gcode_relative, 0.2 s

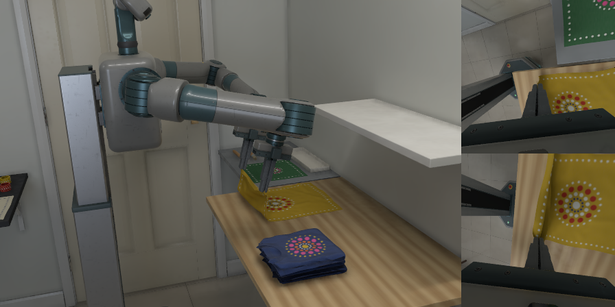R 465 -102 122, -27 0 -96, 96 0 -27, 2. L 465 156 123, -27 0 -96, 96 0 -27, 2. Base. Camera -31 -1631 764, 23 92 -30, 97 -26 -5

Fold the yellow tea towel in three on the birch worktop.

T1 G91 G1 X20.2 Y0.2 Z-2.2 A0.0 B-0.9 C0.0 S0.0
T2 G91 G1 X19.6 Y-0.2 Z-2.2 A0.1 B-1.1 C0.0 S0.0
